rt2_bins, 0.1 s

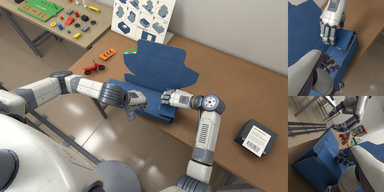R 549 -126 856, 24 38 -90, -34 90 29, 70, tips 15 4 124, 21 89 125, 4 89 125, -12 90 122, -27 88 110. L 414 -21 896, -12 2 -99, -93 34 12, 34, tips 15 -22 125, 21 -71 125, 4 -72 125, -12 -72 122, -27 -74 109. Base. Camera 177 -250 1588, 40 31 -86, 55 -83 -5

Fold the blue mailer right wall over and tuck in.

0 128 128 128 128 128 128 69 128 128 128 128 128 128 128 128 128 128 128 128 128 128 128 130 129 127 129 130 143 165 128 128 128 128 128 128 128 128 128 128 128 128 128 128 128 128 128 128
